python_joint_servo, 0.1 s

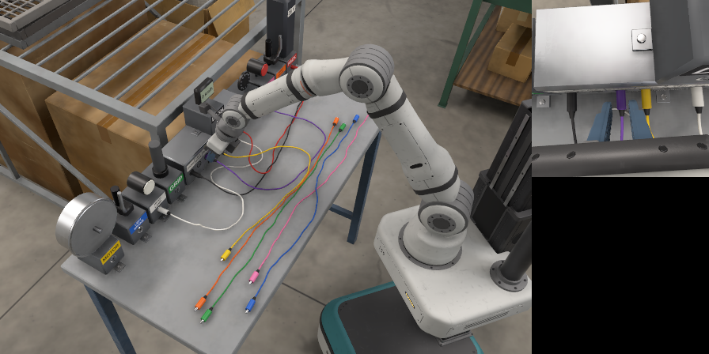R joints 42 33 98 -5 25 9, 537 -438 904, 29 -31 -91, -72 -69 0, 22. Torso joints 431. Base. Camera 711 588 1956, -21 -63 -75, -95 31 0
arm.servo_j([0.729, 0.569, 1.707, -0.089, 0.434, 0.153])
arm.gripper.move(0.022)
torso.move(0.431)
base.move(0.000, 0.000, 0.000)

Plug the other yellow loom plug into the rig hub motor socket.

arm.servo_j([0.720, 0.488, 1.775, 0.045, 0.446, -0.091])
base.move(0.000, 0.000, 0.001)
